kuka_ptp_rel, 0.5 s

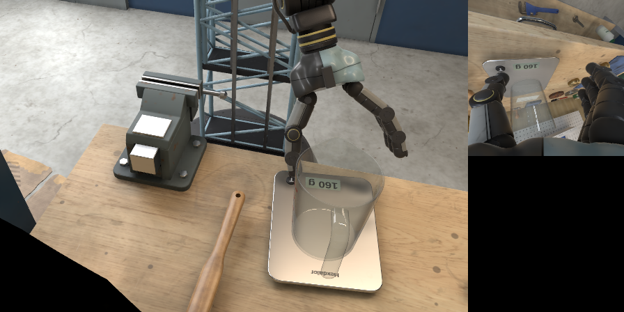R joints -3 34 24 134 -1 -19 -81, 593 300 78, 43 40 -81, -29 91 30, 145, tips 0 -86 176, 30 83 178, 0 83 178, -30 83 178. Torso joints 591. Camera 1168 244 633, -68 -16 -72, -24 97 2

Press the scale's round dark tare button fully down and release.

PTP_REL {A1 -0.10, A2 0.47, A3 -0.17, A4 -0.13, A5 -0.11, A6 -0.32, A7 -0.06}
GRIP(145.0)
